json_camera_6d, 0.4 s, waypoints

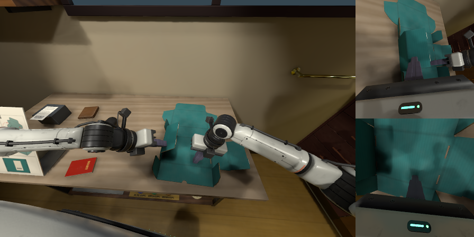R 84 195 556, -24 66 71, 97 24 10, 0. L -61 108 504, 52 24 82, 84 -31 -44, 0. Base. Head 12 45. Camera 547, 0 -71 -71
{"right": {"position": [0.084, 0.195, 0.556], "rotation": [0.108, -0.713, 0.692, 0.965, 0.243, 0.099], "gripper": 0.000}, "left": {"position": [-0.061, 0.108, 0.504], "rotation": [-0.155, -0.920, 0.360, 0.842, -0.313, -0.439], "gripper": 0.000}, "base": [0.000, 0.000, 0.000], "head": [0.209, 0.785]}

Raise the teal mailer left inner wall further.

{"right": {"position": [0.083, 0.203, 0.557], "rotation": [0.105, -0.701, 0.706, 0.965, 0.243, 0.099], "gripper": 0.000}, "left": {"position": [-0.062, 0.094, 0.464], "rotation": [-0.069, -0.867, 0.494, 0.792, -0.349, -0.501], "gripper": 0.000}, "base": [0.000, 0.000, 0.000], "head": [0.208, 0.784]}
